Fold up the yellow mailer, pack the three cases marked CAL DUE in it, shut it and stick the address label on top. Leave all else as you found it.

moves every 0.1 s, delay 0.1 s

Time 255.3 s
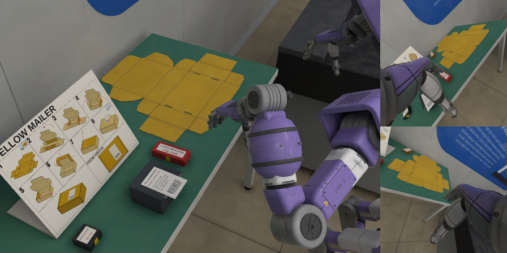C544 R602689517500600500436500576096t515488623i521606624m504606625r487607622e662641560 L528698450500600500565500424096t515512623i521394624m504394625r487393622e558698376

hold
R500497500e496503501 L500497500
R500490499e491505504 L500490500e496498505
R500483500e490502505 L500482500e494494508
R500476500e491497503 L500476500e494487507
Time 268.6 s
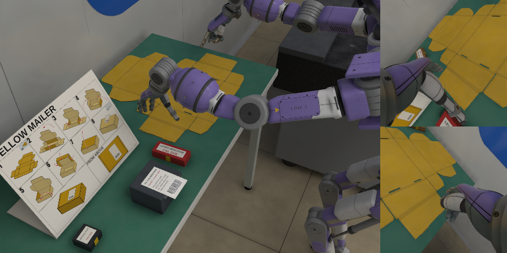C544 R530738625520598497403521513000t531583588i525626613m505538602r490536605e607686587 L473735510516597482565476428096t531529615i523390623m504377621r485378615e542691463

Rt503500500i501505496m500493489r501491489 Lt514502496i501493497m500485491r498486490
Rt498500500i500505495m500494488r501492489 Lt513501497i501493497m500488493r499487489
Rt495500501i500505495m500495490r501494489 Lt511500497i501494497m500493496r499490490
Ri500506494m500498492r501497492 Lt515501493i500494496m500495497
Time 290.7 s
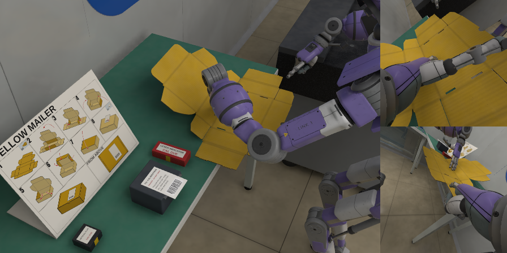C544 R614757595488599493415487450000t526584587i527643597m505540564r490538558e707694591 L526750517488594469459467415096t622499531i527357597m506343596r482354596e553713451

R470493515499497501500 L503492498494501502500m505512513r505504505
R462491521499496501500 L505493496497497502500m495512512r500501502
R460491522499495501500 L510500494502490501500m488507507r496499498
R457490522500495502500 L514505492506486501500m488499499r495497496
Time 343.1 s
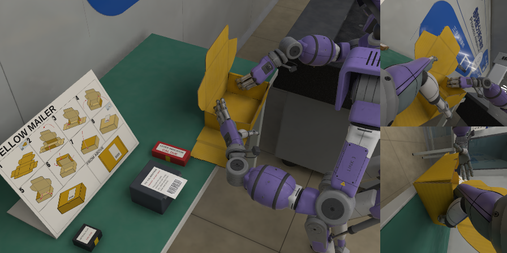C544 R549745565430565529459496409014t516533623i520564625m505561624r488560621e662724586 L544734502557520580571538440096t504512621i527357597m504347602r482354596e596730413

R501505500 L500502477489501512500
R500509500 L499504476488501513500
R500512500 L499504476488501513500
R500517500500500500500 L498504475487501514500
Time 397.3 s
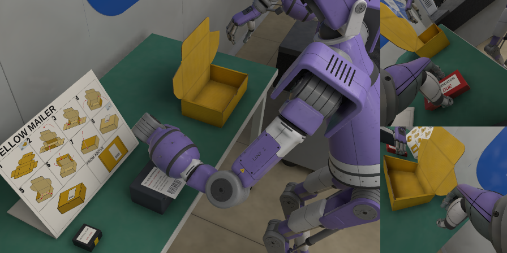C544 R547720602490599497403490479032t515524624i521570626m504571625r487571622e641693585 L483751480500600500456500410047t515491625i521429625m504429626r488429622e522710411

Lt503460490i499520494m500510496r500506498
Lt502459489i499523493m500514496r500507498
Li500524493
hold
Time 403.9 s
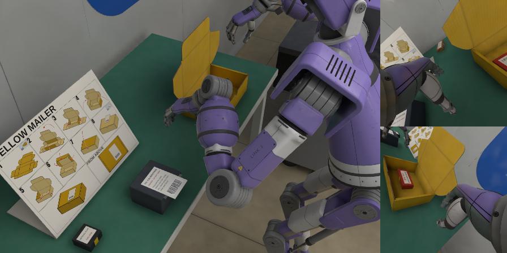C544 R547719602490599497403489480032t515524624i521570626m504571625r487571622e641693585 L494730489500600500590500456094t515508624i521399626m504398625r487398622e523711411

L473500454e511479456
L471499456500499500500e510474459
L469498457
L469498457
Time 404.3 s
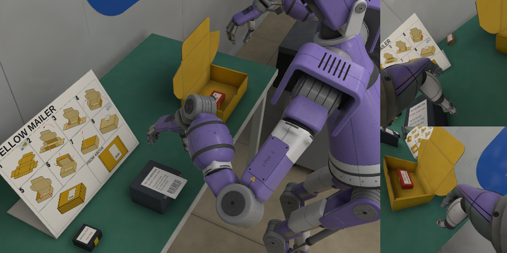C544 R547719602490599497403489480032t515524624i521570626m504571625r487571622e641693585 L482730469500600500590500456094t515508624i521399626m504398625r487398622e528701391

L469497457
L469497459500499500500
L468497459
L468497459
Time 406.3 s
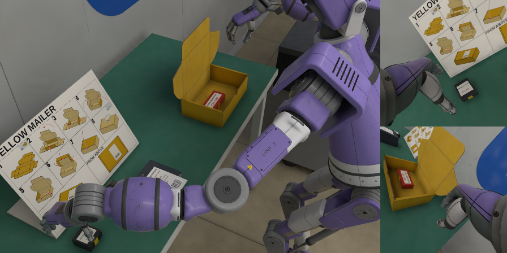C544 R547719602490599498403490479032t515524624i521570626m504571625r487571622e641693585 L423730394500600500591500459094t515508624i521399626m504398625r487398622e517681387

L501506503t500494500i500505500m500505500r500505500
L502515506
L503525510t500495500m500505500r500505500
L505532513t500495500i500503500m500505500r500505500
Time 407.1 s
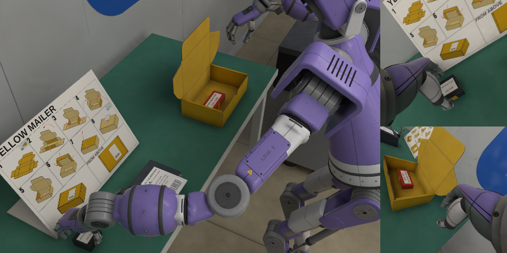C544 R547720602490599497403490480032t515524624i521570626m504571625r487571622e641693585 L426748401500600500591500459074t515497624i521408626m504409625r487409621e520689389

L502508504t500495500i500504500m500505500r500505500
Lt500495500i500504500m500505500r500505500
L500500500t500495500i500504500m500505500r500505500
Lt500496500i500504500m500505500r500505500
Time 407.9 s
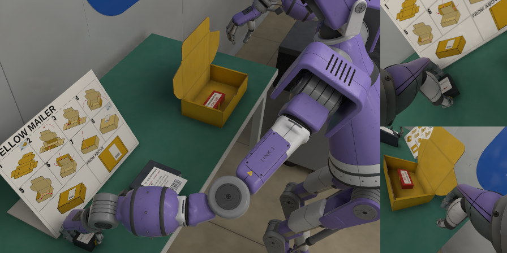C544 R547720602490599497403490480032t515524624i521570626m504571625r487571622e641693585 L427751403500600500591500460057t515491624i521418626m504420626r487420622e521691389

Li500505500
Li501500500
Lt500484499i500507499m500504499r500502500
Lt502469495i500515497m500509498r500504500
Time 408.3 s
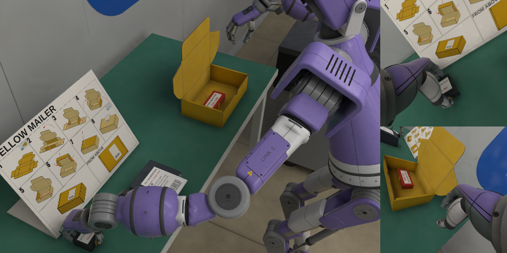C544 R547720602490599497403490479032t515524624i521570626m504571625r487571622e641693585 L427751403500600500591500460057t515491624i521420626m504419625r487419622e521691389

Lt503460490i499522495m500512497r500506499
hold
Lt503461489i499524494m501513497r501506499
hold
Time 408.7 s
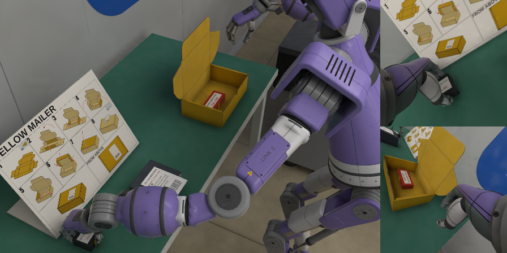C544 R547719602490599497403490479032t515524624i521570626m504571625r487571622e641693585 L427751403500600500591500460052t516487624i520421625m503420625r487421621e521691389

hold
Lt501461489i500524495
L500499500
L500491500
L501481501
L503471503
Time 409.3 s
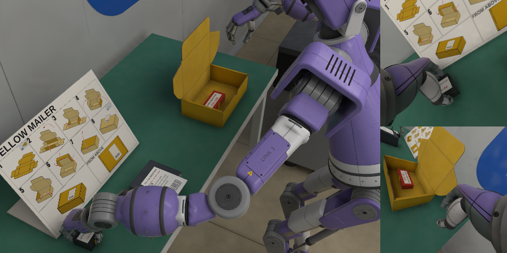C544 R547720602490599497403490480032t515524624i521570626m504571625r487571622e641693585 L427749403501600500591500460052t516488624i521421625m504421625r488421621e521690389

L507465508
L515471520
L524482532500501500500
L530488538e514486481
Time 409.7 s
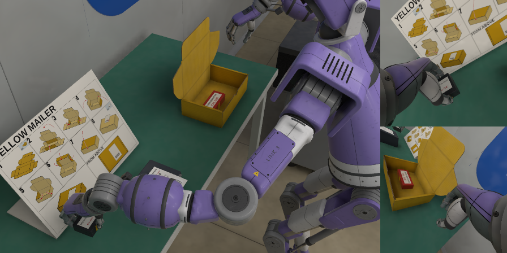C544 R547719602490599497403489479032t515524624i521570626m504571625r487571622e641693585 L431736408500600500592500460052t516488624i521421625m504421625r488421621e524685382

L532489541e511485484
L532491542501501499500
L532492542
L533493541
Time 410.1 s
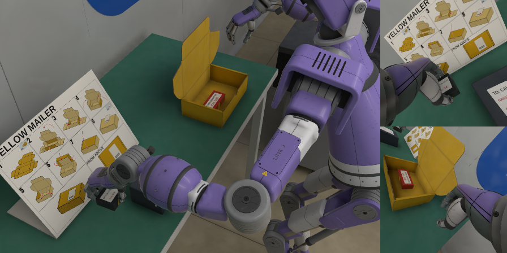C544 R547720602490599497403490479032t515524624i521570626m504571625r487571622e641693585 L444732425500600499591500459052t516488624i521421625m504421625r488421621e529679375

L534495542
L534497543
L533498542500501500500
L533499542
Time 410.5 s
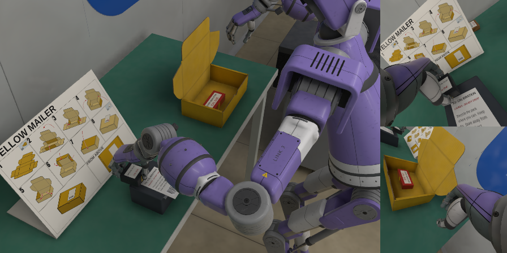C544 R547719602490599498403490479032t515524624i521570626m504571625r487571622e641693585 L459729444500600500591500458052t516488624i521421625m504421625r488421621e530682376

L533500541
L533501542501501499500
L534501543t500461489
L534500542500501500500
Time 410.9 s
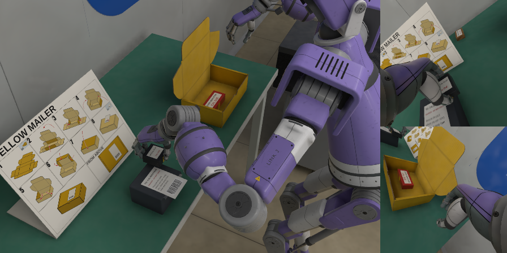C544 R547719602490599498403490479032t515524624i521570626m504571625r487571622e641693585 L474729462500600500591500458052t516488624i521421625m504421625r488421621e528694384

L534500541
L534501542
L533501543
L531500543
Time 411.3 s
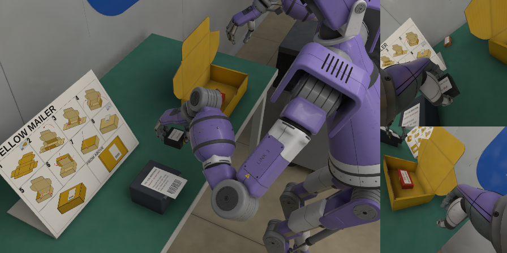C544 R547719602490599498403490479032t515524624i521570626m504571625r487571622e641693585 L489730481500600500590500457052t516488624i521421625m504421625r488421621e525706400

L531499545500501499500
L528498546
L526498548e498509553
L522497548500501500500
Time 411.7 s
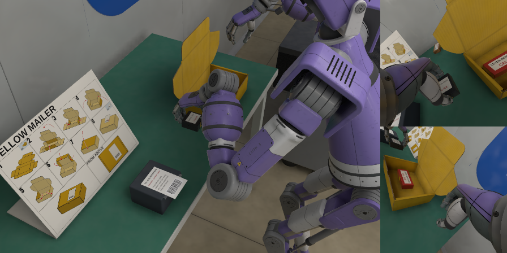C544 R547719602490599498403490479032t515524624i521570626m504571625r487571622e641693585 L502729501500600500590500456052t516488624i521421625m504421625r488421621e524715423

L521496550
L520496549
L520496549
L520496549e508493548
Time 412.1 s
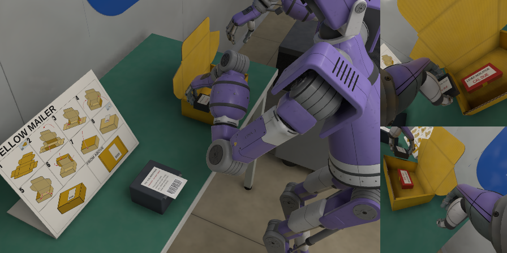C544 R547720602490599498403490480032t515524624i521570626m504571625r487571622e641693585 L511728522500600500590500456052t516488624i521421625m504421625r488421621e525716446

L520496550e509490547
L520496549501501500500e506485544
L520496549e499476541
L519496548e495469539
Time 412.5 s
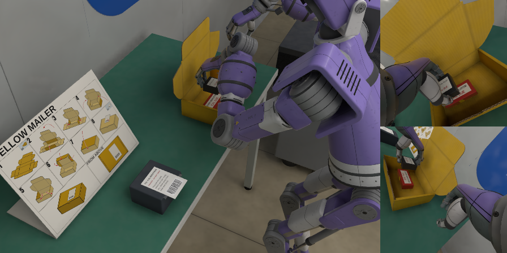C544 R547720602490599498403490479032t515524624i521570626m504571625r487571622e641693585 L520726545500600500589499455052t516488624i521421625m504421625r488421621e529712467

L517498544e496467536
L514507535e498473527
L509518523e498483514
L504533511e495491503
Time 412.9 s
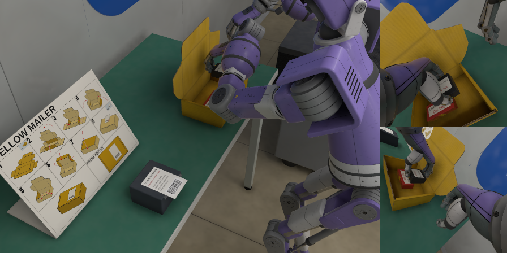C544 R547719602490599498403490480032t515524624i521570626m504571625r487571622e641693585 L528727564500600499589500455052t516488624i521421625m504421625r488421621e527698483

L501544503e492495498
L499541499e492496497
L499532498e497499498
L499523499e501503498
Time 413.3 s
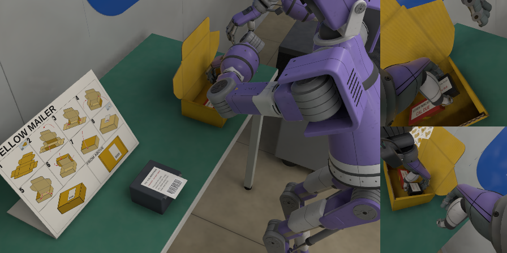C544 R547720602490599497403490479032t515524624i521570626m504571625r487571622e641693585 L529743567500600500589500455052t516488624i521421625m504421625r488421621e525695484

L500516499e503505498
L500508499
hold
hold
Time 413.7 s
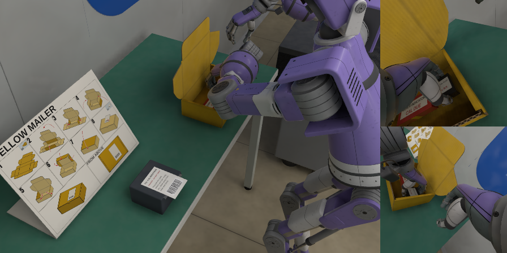C544 R547719602490599498403489479032t515524624i521570626m504571625r487571622e641693585 L529750567500600500589500455052t516488624i521421625m504421625r488421621e526696483

Lt500479497i500512498m500506499r500503500
L500500500t499500500i500501500m500501500r500501500
L500499500t500501500i500499500m500499500r500499500
L500498500t500501500i500498500m500498500r500498500
L501490499t500501500i500498500m500497500r500497500
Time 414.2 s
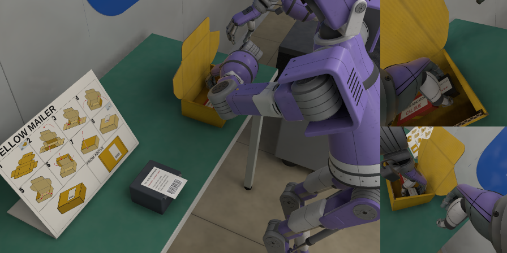C544 R547720602490599497403490480032t515524624i521570626m504571625r487571622e641693585 L529750567501600500589500455055t516491624i521420625m504420625r488420621e526696483

L502480499t500501500i500497500m500497500r500497500
L504467498t500507499i500492500m500492500r500492500e491486503
L505457497t500510500i500487500m500487500r500487500e485473506
L503458492t500513500i500485500m500484500r500486500e481466504
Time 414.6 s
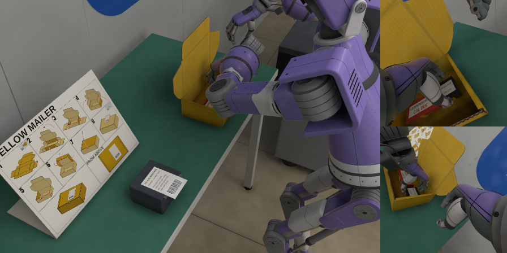C544 R547720602490599497403489479032t515524624i521570626m504571625r487571622e641693585 L530741566500600501589500455062t516493624i521416625m504415625r488416622e524693484

L498465485499498500500t500511500i500488500m500487500r500489500e480470498
L489480472499496500500i500494500m500494500r500493500e476478485
L481491461499495500500e472487472
L477499455499494499500e474497464
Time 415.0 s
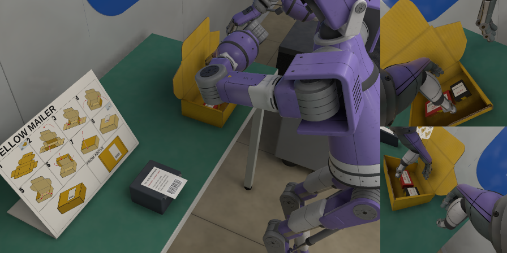C544 R547720602490599497403489479032t515524624i521570626m504571625r487571622e641693585 L528727559500600501591500457093t515507624i521399625m504399625r488400622e514681481

L475502453499493499500e477502459
L475502453500493500500e480503457
L475502452500493500500e482502455
L475502452499494500500e485500454
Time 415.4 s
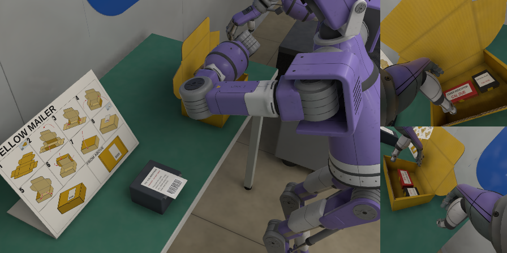C544 R547719602490599497403489479032t515524624i521570626m504571625r487571622e641693585 L518727538500600501594500466094t515508624i521399626m504399625r488399622e504681464

L475502453499494500500e489498453
L475503454499493500500e492497453
L475503453499493500500e494496452
L475502452499493499500e497495449
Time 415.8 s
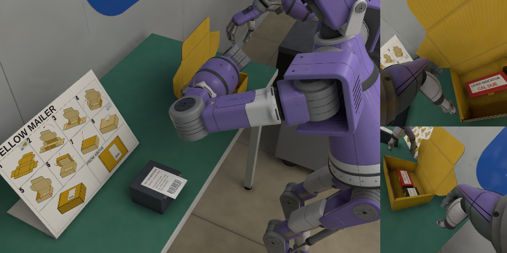C544 R547719602490599497403489480032t515524624i521570626m504571625r487571622e641693585 L507727518500600501597500476094t515508624i521399626m504399625r488399622e499680443

L475501453500494499500e502493450
L475502452499494500500e505491448
L475502452499493500500e508489450
L475501454500493500500e511488452
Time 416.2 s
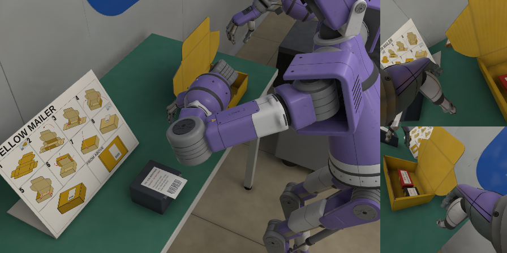C544 R547719602490599497403489479032t515524624i521570626m504571625r487571622e641693585 L496728496500600500599500485094t515508624i521399626m504399625r488399622e499677419

L475501453500493500500e516491452
L477498453500492500500
L478495451500490500500
L479491451500488500500
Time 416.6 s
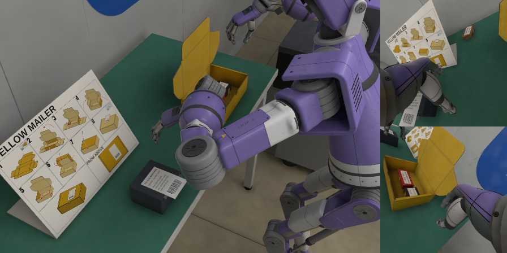C544 R547719602490599497403489480032t515524624i521570626m504571625r487571622e641693585 L485728475500600500600500497094t515508624i521399626m504399625r488399622e506673399

L481487452499486500500
L483483451499485500500
L484481452500484501500
L484480452500483501500
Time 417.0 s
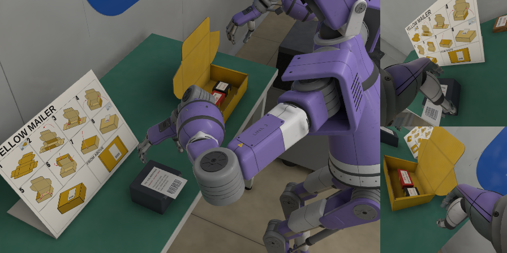C544 R547720602490599497403489480032t515524624i521570626m504571625r487571622e641693585 L477723454501600500599499517094t515508624i521399626m504399625r488399622e515665383

L485481453499483500500
L487483460499483500500
L487484466500482500500
L489487473500482500500
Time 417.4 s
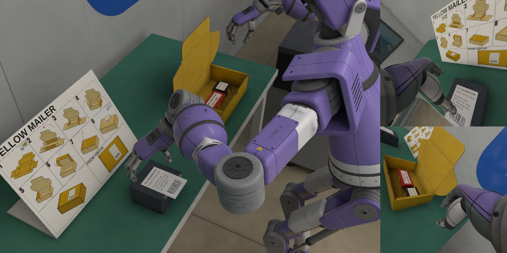C544 R547719602490599497403489479032t515524624i521570626m504571625r487571622e641693585 L470714433500600500591500542094t515508624i521399626m504399625r488399622e524659374

L490488476499481500500
L491489479499481500500
L492490481500482500500
L493491484500485500500
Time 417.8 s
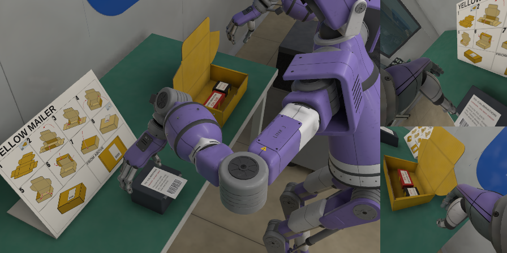C544 R547720602490599497403489480032t515524624i521570626m504571625r487571622e641693585 L466709422500600500575500566094t515508624i521399626m504399625r488399622e524658374

L495493488499489500500
L497496494499494500500
L499499499
hold
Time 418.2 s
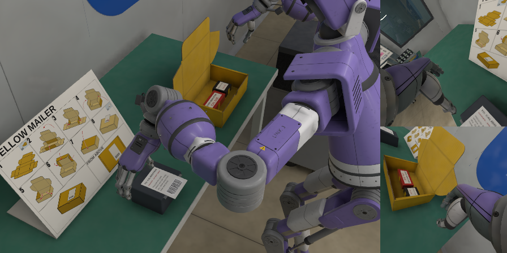C544 R547719602490599497403490479032t515524624i521570626m504571625r487571622e641693585 L464706417500600500563500578094t515508624i521399626m504399625r488399622e523658375

hold
B500499500
B501497497
B504492492
B507486487
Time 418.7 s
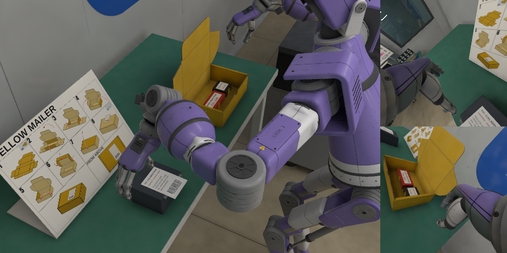C544 R548719603490599498403490480032t515524624i521570626m504571625r487571622e642693585 L464706418500600500563500578094t515508624i521399626m504399625r488399622e523658376

B510480482
B512475477
B514471473
B516468470
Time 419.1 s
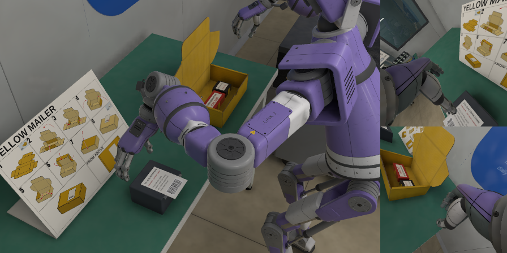C544 R555719615490599498402490485032t515524624i521570626m504571625r487571622e648693593 L461706435500600500567500574094t515508624i521399626m504399625r488399622e518658389

B517465469
B517465468
B517465467
B516466468
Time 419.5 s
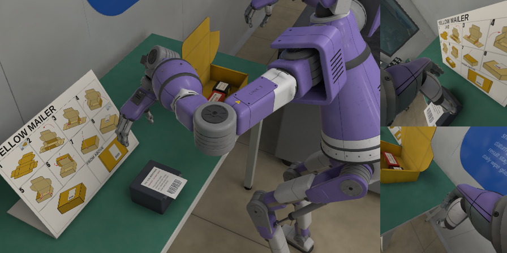C544 R570720636489599499401489495032t515524624i521570626m504571625r487571622e660693605 L459706466500600500574500567094t515508624i521399626m504399625r488399622e512658415

B516467470
B515470473
B513474476
B511478479
